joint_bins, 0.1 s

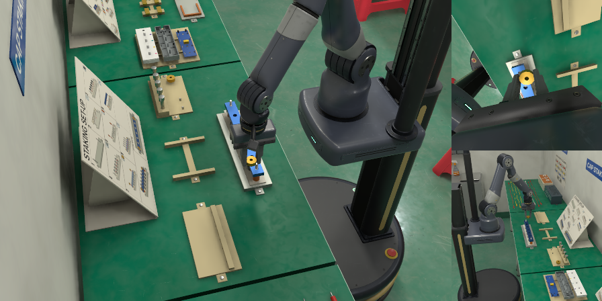R joints -25 32 108 0 40 -64, 387 153 907, 1 0 -100, 100 -1 1, 29. Torso joints 526. Base. Camera 698 1082 1925, -18 -68 -71, -97 25 0

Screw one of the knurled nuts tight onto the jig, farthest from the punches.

127 128 128 128 127 129 2 128 128 128 128
